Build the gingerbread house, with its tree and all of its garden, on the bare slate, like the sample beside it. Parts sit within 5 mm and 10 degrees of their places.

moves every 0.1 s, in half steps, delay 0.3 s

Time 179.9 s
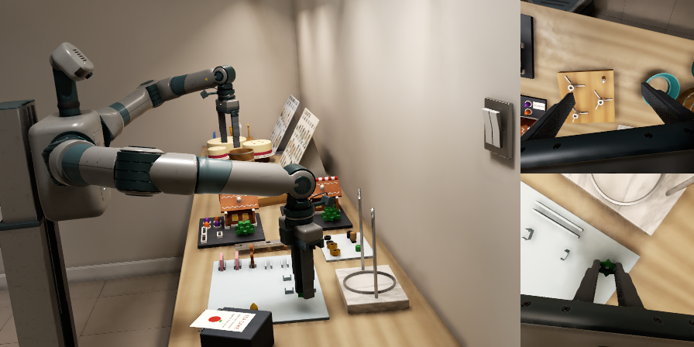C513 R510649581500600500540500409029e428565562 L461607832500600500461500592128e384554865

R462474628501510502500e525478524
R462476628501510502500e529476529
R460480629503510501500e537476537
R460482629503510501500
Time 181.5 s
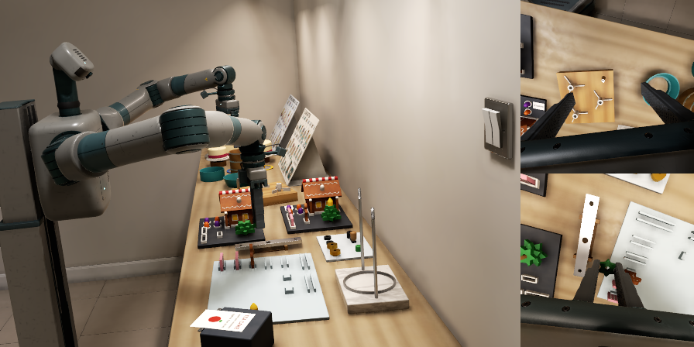C513 R485636670500600499517499402029e454550596 L461607832500600500461500592128e384554865

R462498622502508499500
R466502607502508499500
R473504587
R480504560502504499500
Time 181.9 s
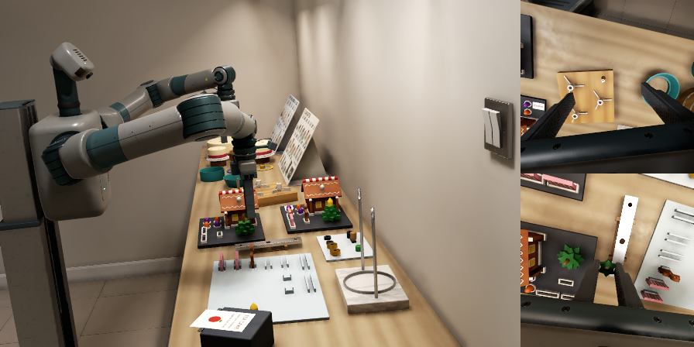C513 R479636693500600499511499401029e461547615 L461607833500600500461500592128e384555865

R487506538500504500500
R492504518
hold
R497500499502500499500
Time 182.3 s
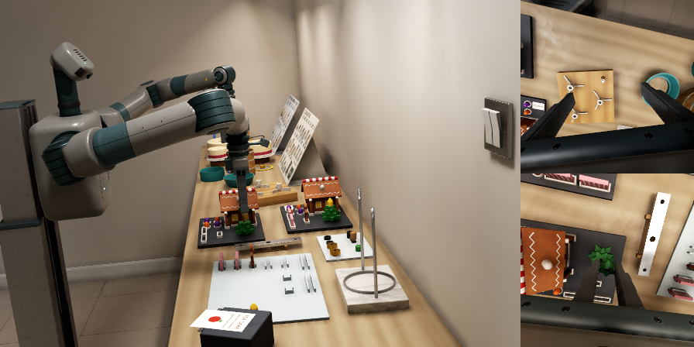C513 R474637708500600499508499400029e464547626 L461607833500600500461500592128e384554865

hold
hold
hold
hold
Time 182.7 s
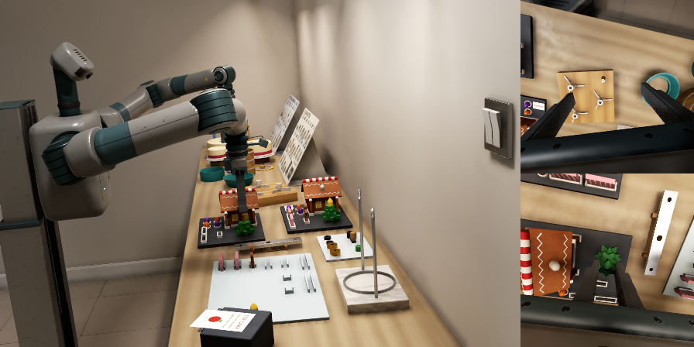C513 R474637709500600500507500400029e465547627 L461607833500600500461500592128e384554865

hold
R498498496
hold
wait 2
R499508498
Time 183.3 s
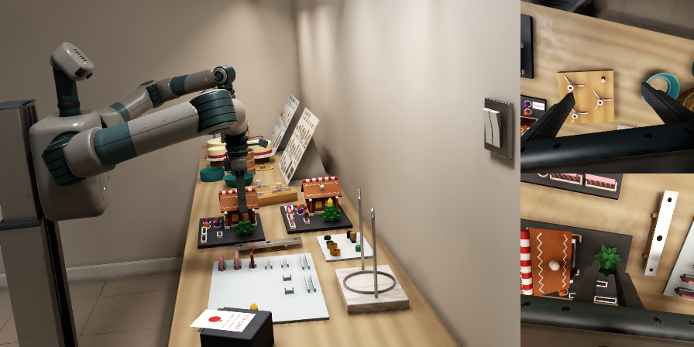C513 R474637709500600500507500400029e465547627 L461607833500600500461500592128e384555865

R501518497
R500524496
R498524496
R497524499
R497526499
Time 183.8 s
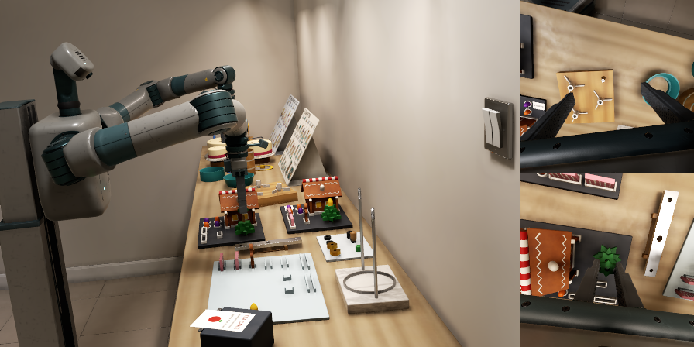C513 R474639709500600500507500400029e465549627 L461607833500600500461500592128e384555865

R499526498
R499522498
hold
hold
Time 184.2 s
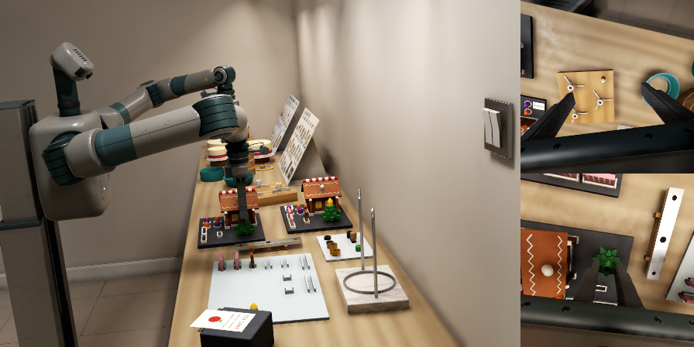C513 R474644708500600500507500400029e466552628 L461607833500600500461500592128e384555865

hold
hold
R499500498500500500509
hold
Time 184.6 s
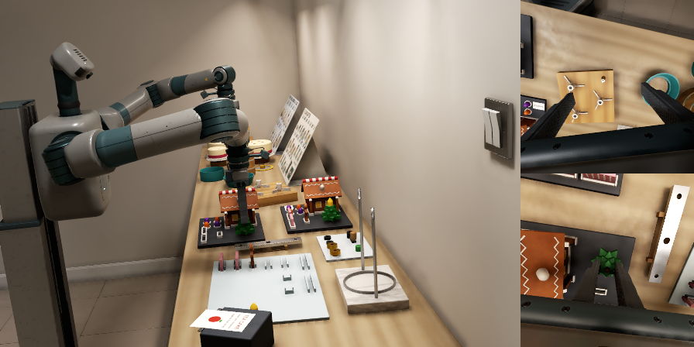C513 R474646709500600500507500400029e466553628 L461607833500600500461500592128e384554865

hold
R497498497
R497488497
R497472497
R500456485e491474484
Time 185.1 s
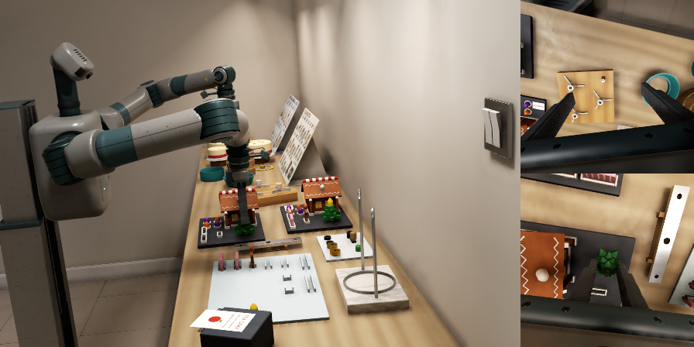C513 R474646709500600500507500400038e466553628 L461607833500600500461500592128e384555865

R500444463e485466463
R501444430e476468432
R504452399e467476405
R504468375
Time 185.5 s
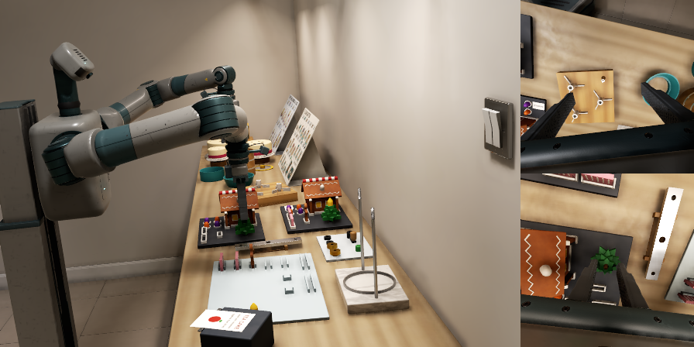C513 R474640706500600500507500400038e465549625 L461607833500600500461500592128e384554865

R507478365
R507488361
R505492361
R505498360e436512388
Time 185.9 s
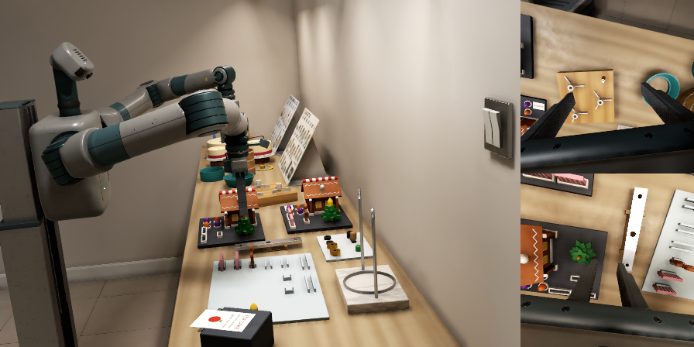C513 R475634687500600500507500400038e458546606 L461607832500600500461500592128e384555865

R505500361
R507504361498502501500
R505506360
R507508361
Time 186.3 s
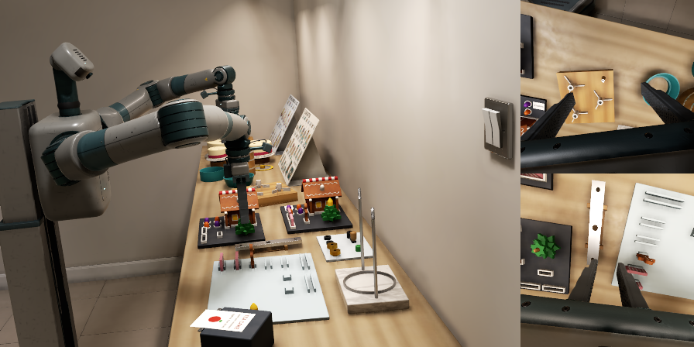C513 R477633663500600500507500400038e447548585 L461607833500600500461500592128e384555865

R505508361e422530416
R505510361500500500500e420530423
R505512361e421530431
R505514361e425532440
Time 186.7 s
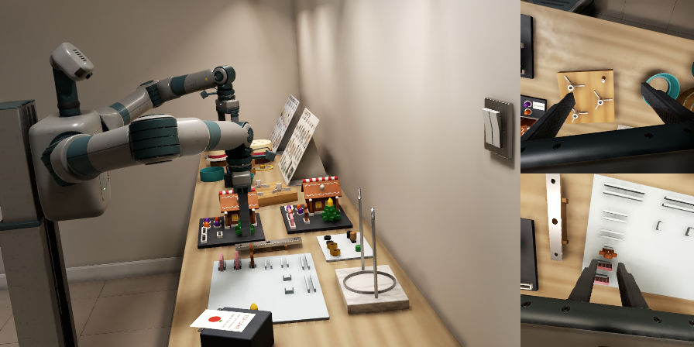C513 R478634639500600500506500400038e433554568 L461607832500600500461500592128e384555865

R506516363e425532445
R506518363e431532453
R506518363497502499500e436532460
R506520363e443528467
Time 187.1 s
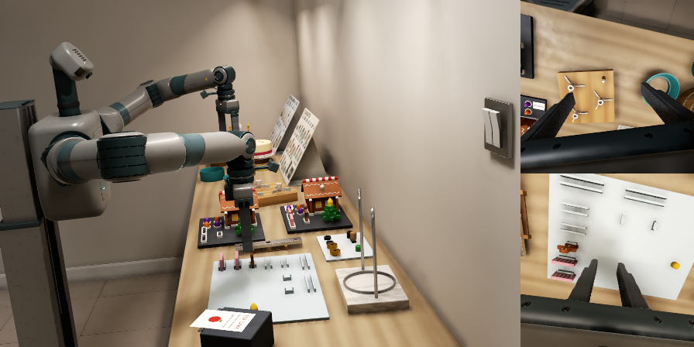C513 R479637615500600501506501400038e419559556 L461607832500600500461500592128e384555865

R505522366
R505522377
R505522392
R503520419
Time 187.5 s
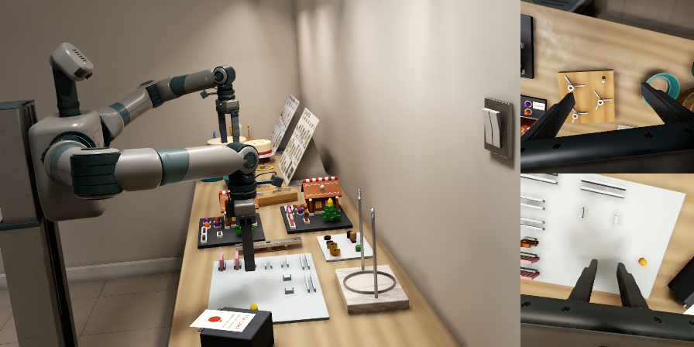C513 R481641592500600500506500400038e407565549 L461607832500600500461500592128e384555865

R501516445
R499510470
R499504487
R498500496500500500500
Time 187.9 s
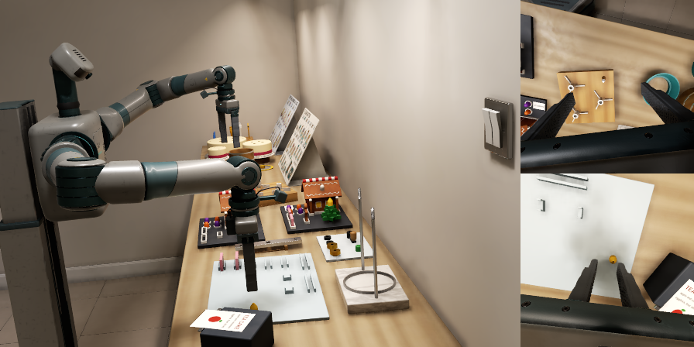C513 R482645576500600500505500400038e402568547 L461607832500600500461500592128e384555864

hold
hold
hold
hold
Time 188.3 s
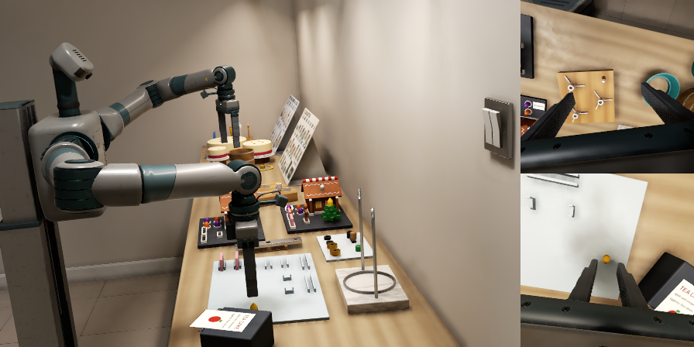C513 R482646574500600500505500400038e402569547 L461607832500600500461500592128e384555864

R499498503
R500498504
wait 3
R496514502500500500497
R496532502
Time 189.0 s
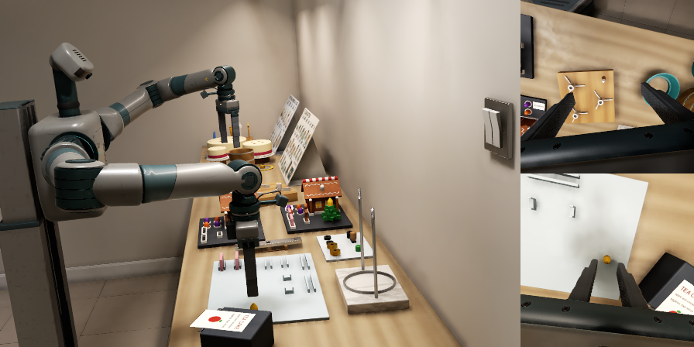C513 R482646574500600500505500400038e402568547 L461607832500600500461500592128e384555864

R496552502500500500497
R497560499
R497552499
R498538501
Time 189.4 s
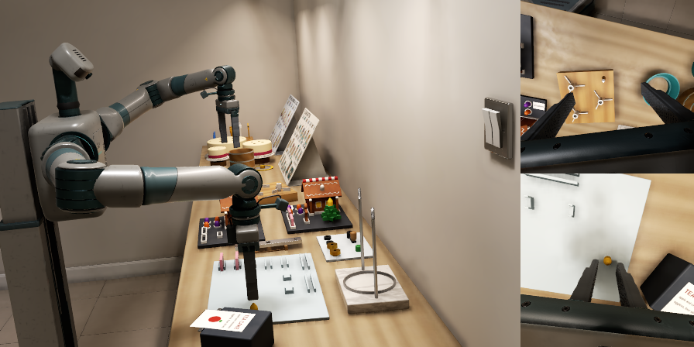C513 R482650575500600500505500400032e402569547 L461607832500600500461500592128e384555864

R498520501
hold
hold
hold
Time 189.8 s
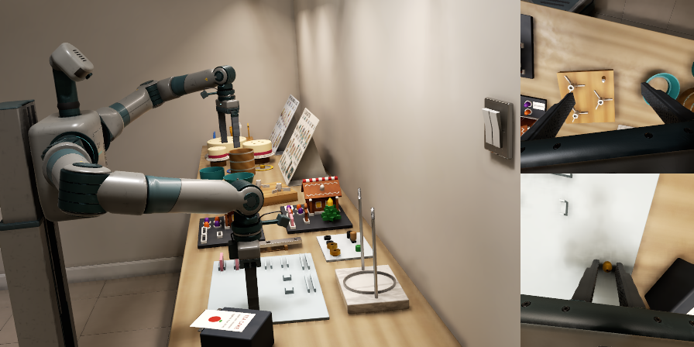C513 R482658575500600500505500400032e403571547 L461607832500600500461500592128e384555864

R498498501499500498497
R498498501499500498496
hold
R498498501500500500497
hold
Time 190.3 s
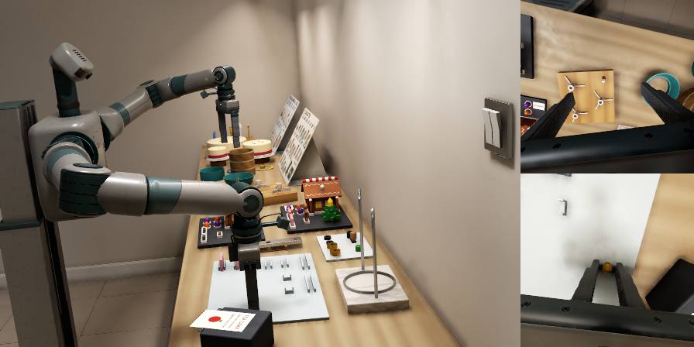C513 R482659575500600500505500400028e403571547 L461607832500600500461500592128e384555864

R498498501500500500497
hold
R497498499500500500497
hold
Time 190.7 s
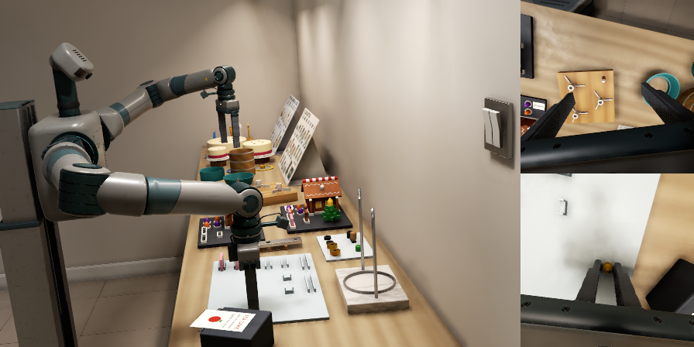C513 R482659575500600500505500400022e403571547 L461607832500600500461500592128e384555864

R500498500500500500497
Re508494503
hold
R498494501
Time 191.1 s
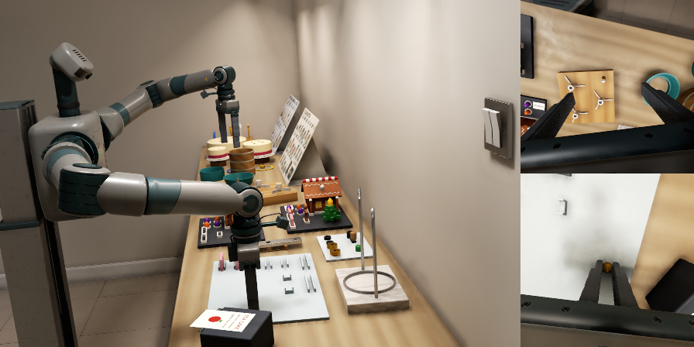C513 R481659574500600500505500400017e403571547 L461607832500600500461500592128e384555864

R497482503
R496464512
R496448536
R493438568
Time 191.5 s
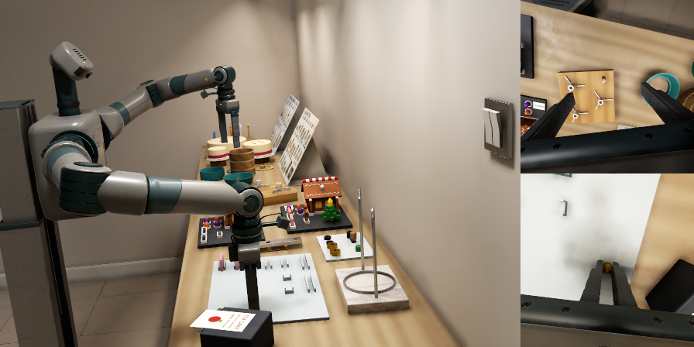C513 R482658575500600500505500400017e403570547 L461607832500600500461500592128e384554865

R493440598e533470517
R492446616
R489456626
R489464630
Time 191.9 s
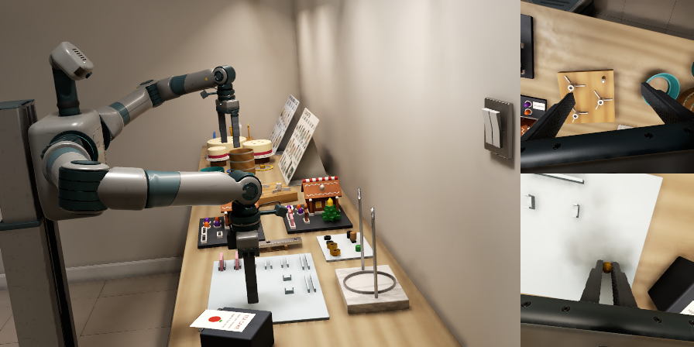C513 R481649584501600500505500400017e405568548 L461607832500600500461500592128e384554865

R490470632
R491474634e574466547
R491478634e576464553
R491480634e579464560
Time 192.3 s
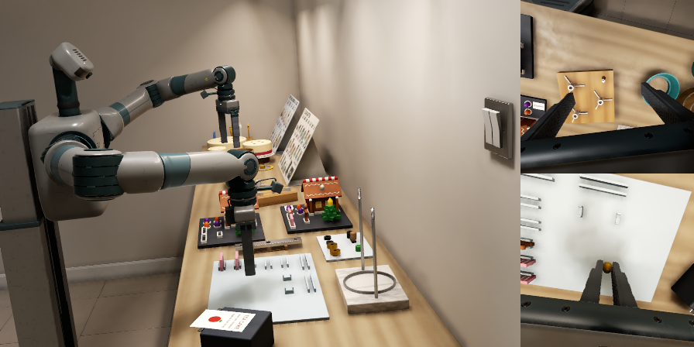C513 R480643604500600499505499400017e415563553 L461607832500600500461500592128e384554865

R489482635501498502500e582468568
R489482635e583468574
R489484635e584472582
R489488635e582474587
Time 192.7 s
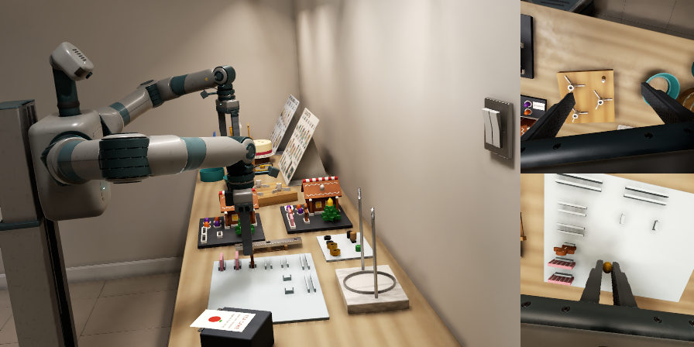C513 R479639627500600499505499400017e428556563 L461607832500600500461500592128e384555865

R489490635e578474595
R491490634e575474603
R491490634502498499500
R491492634
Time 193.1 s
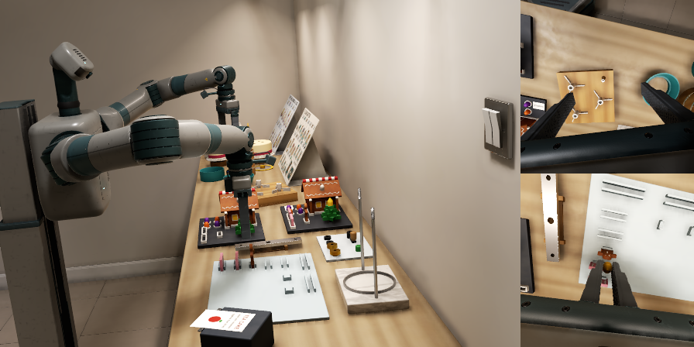C513 R477637650499600499506499400017e442551578 L461607832500600500461500592128e384554865

R489494635
R489496635
R491498634e551490624
R491500629
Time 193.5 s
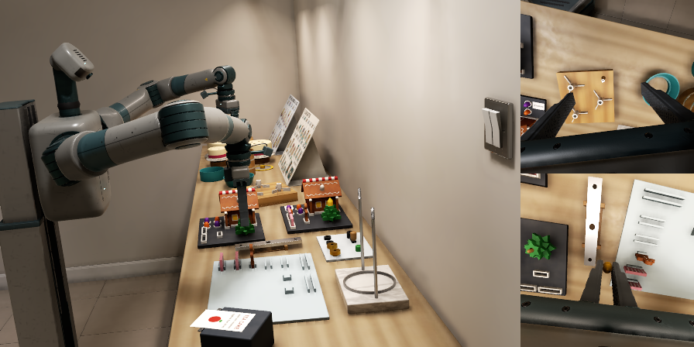C513 R476635674500600499507499400017e454548598 L461607833500600500461500592128e384555865

R492504612
R493506592
R494508563
R495508539
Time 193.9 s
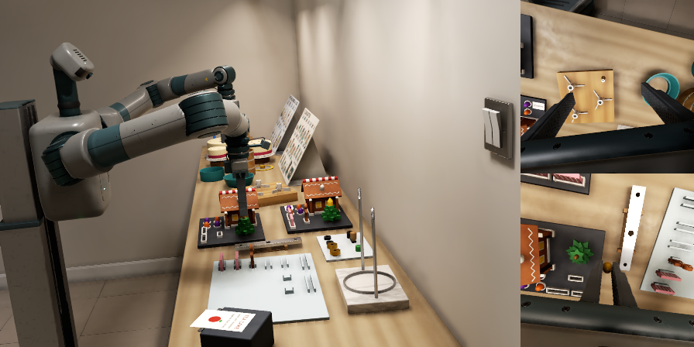C513 R475635697499600499507499400017e462546619 L461607833500600500461500592128e384555865

R497506519
hold
hold
hold
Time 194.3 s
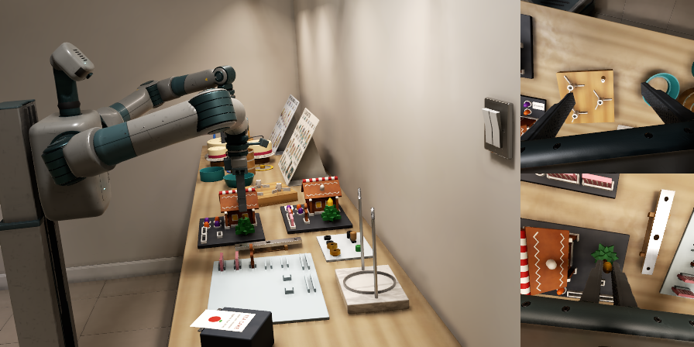C513 R474637708499600499507500400017e465547627 L461607833500600500461500592128e384555865

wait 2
R498498494
R500498494
hold
R498498496
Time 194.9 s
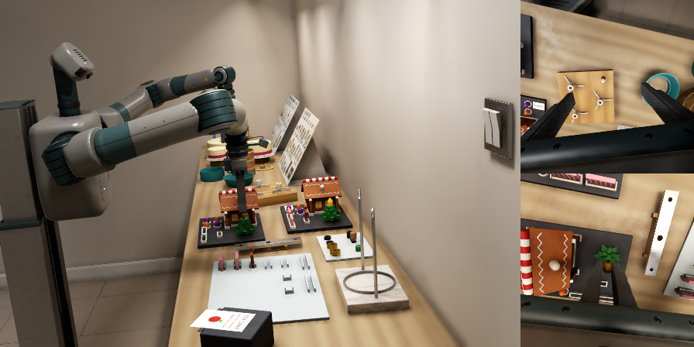C513 R474637709500600500507500400017e465547627 L461607833500600500461500592128e384555865

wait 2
R497508499
R497520499
R496526500
R497524497
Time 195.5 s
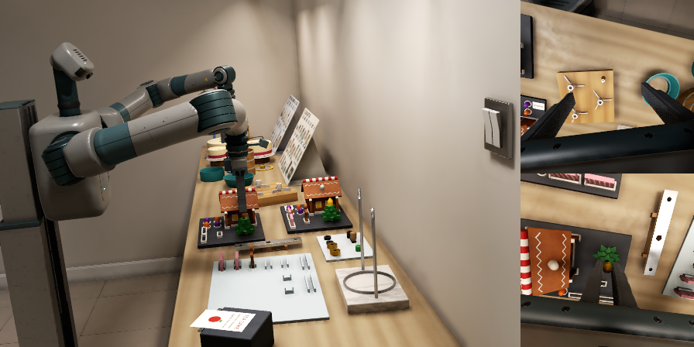C513 R474637708500600500507500400017e465548627 L461607833500600500461500592128e384555865

R497520497
R499518498
hold
hold
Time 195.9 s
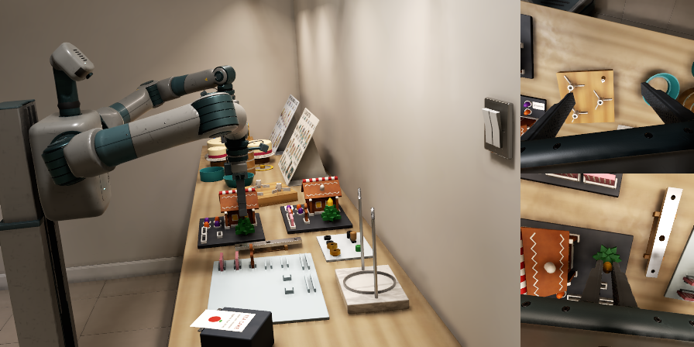C513 R473642708500600500507500400017e466550627 L461607833500600500461500592128e384555865

hold
hold
R497500497500500500509
hold
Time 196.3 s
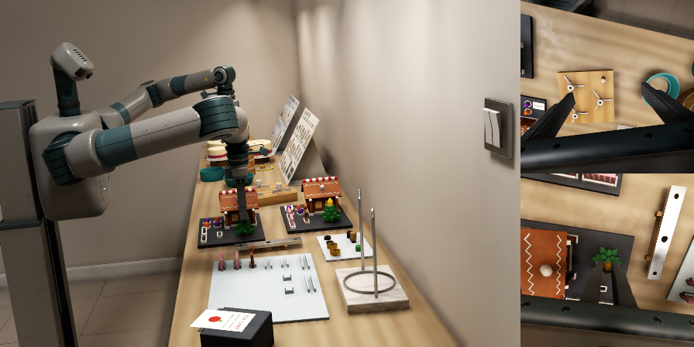C513 R474643708500600500507500400017e466551627 L461607833500600500461500592128e384555865

hold
R499498498
R499488498
R499472498
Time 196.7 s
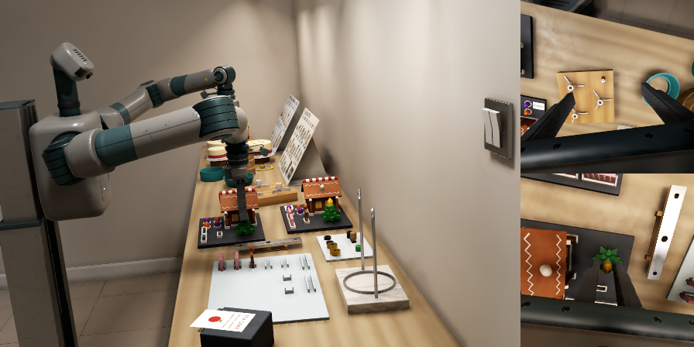C513 R473644708500600500507500400026e466551627 L461607833500600500461500592128e384555865

R498454494502498499500
R500440489502494499500e488464488
R501440476500484500500e486466478
R502450458500472500500
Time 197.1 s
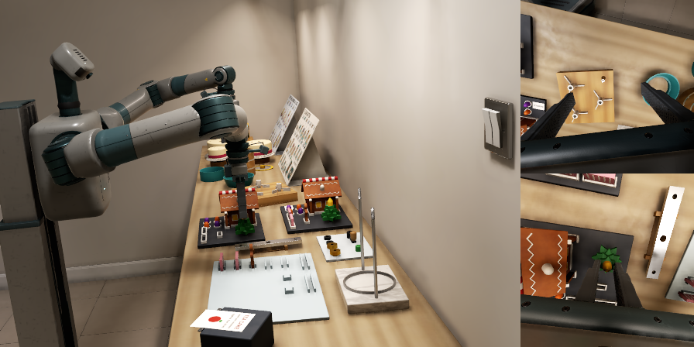C513 R474640708500600500507500400026e465549627 L461607833500600500461500592128e384555865

R503464445500464500500
R504476436500458500500
R505484433500456500500
R507490432500454500500
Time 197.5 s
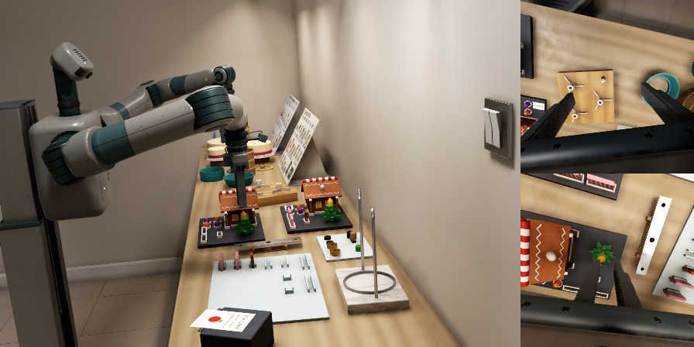C513 R474631701500600500524500403026e462544620 L461607833500600500461500592128e384554865

R506494430500454500500
R506498430498454501500
R506500430500454500500
R504502431500454500500
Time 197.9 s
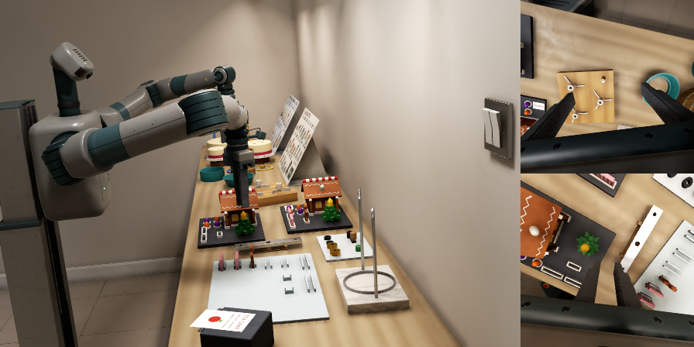C513 R475629691500600500547500412026e459546609 L461607833500600500461500592128e384554865

R504502431500454500500e475510445
R505504433499454498500
R507504432499454498500
R504506431500454500500
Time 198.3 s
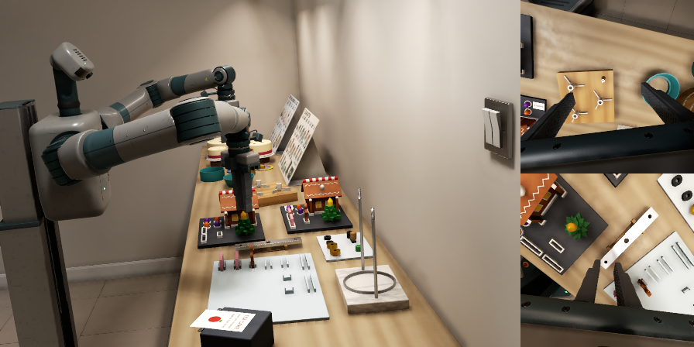C513 R476630679500600500569500428026e455549598 L461607833500600500461500592128e384555865

R504508431498456501500
R506510430498456501500
R506510430500454500500
R507512432500454500500
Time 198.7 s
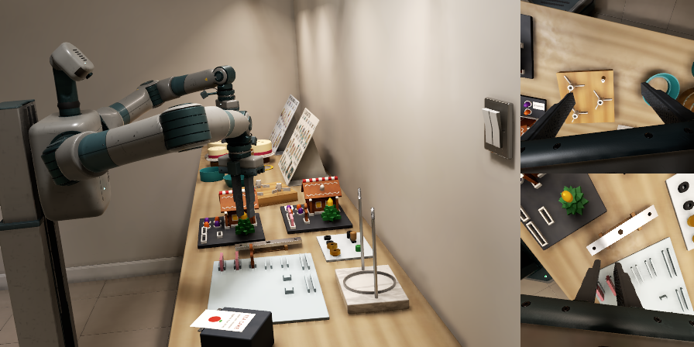C513 R478631667500600500588500453026e450551588 L461607832500600500461500592128e384555865

R505512433500454500500
R505514433500456500500
R504514438500458500500e469514461
R504516446500464500500
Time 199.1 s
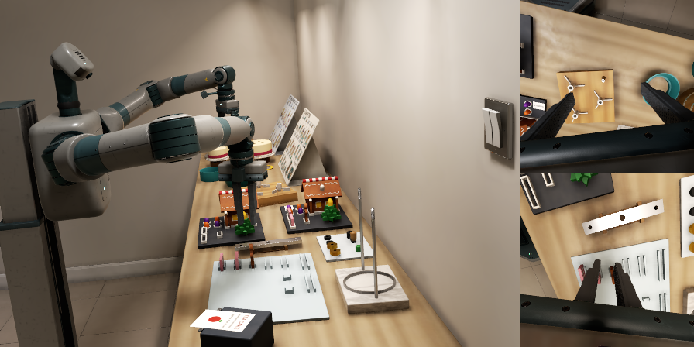C513 R479633656500600500597500475026e444555579 L461607832500600500461500592128e384555865

R503514460499472498500
R502512473499482498500
R500510485500490500500
hold
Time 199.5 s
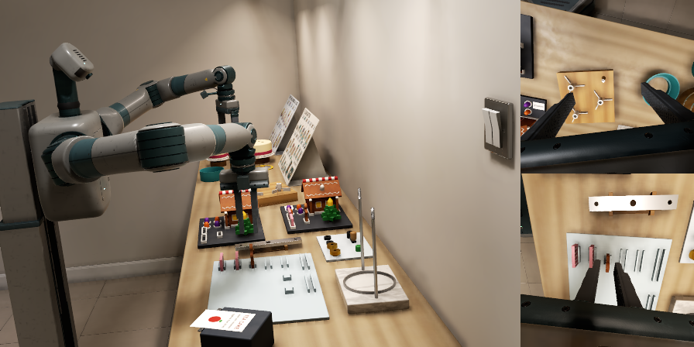C513 R480636647500600501600500497026e439558573 L461607832500600500461500592128e384555865

hold
R497498499
hold
hold
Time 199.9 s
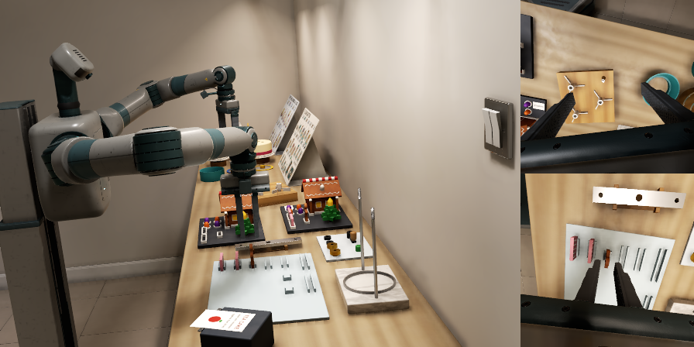C513 R480637645500600500600500502026e438559572 L461607832500600500461500592128e384555865

hold
hold
R498498501
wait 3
R500514500497500499497
R500530500497498499496
R500548500
R499554498500500500500
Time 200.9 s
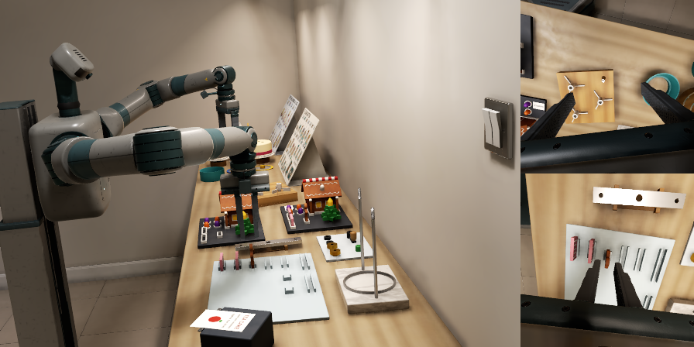C513 R480638645500600500600500502025e438559572 L461607832500600500461500592128e384555865

R497548497
R497534497
R497518499
hold
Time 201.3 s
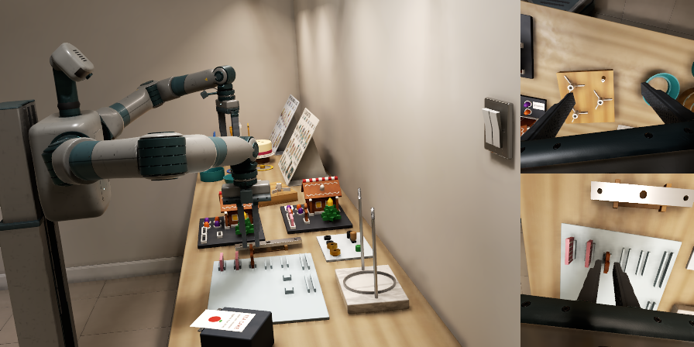C513 R480646645500600499600500502022e440563573 L461607832500600500461500592128e384555865

hold
hold
R497498499500500500497
R497498499500500500496
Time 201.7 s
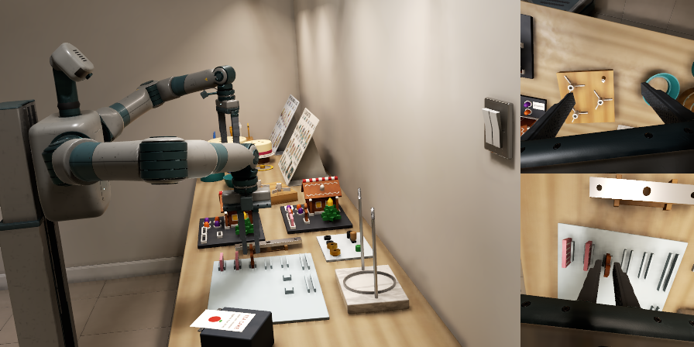C513 R480649645500600499600500502022e440564572 L461607832500600500461500592128e384555865

R499498498502500499497
hold
R500498500500500500497
R498500501
R498500501500500500497
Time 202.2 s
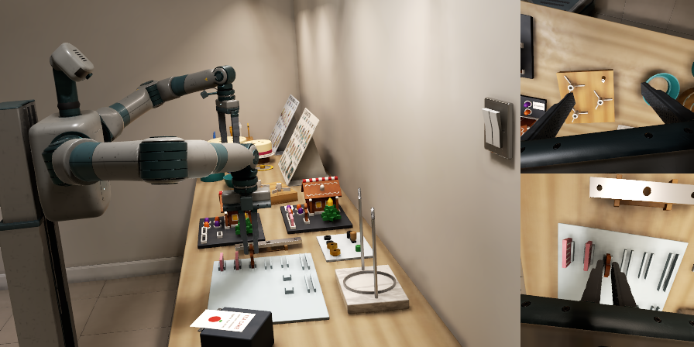C513 R480649645500600500600500502016e439564572 L461607832500600500461500592128e384555865

hold
R497498499500500500497
hold
R497496499
